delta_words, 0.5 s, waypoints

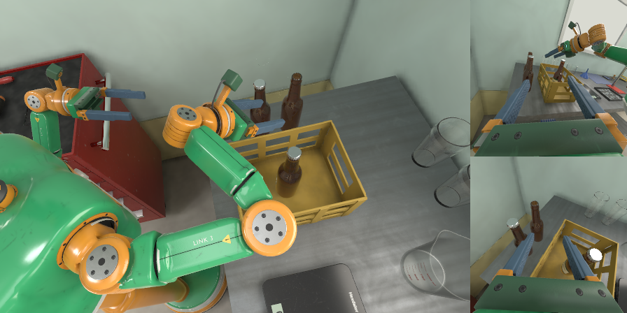R 27 469 339, 64 59 50, 61 1 -79, 60. L -289 463 382, 99 7 -9, -6 -33 -94, 80. Camera 1623, -9 89 45, 100 10 0

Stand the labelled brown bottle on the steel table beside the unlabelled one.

R right 53 up 6 near 88 tipnear 1 cw 7 L near 1 tipaway 0
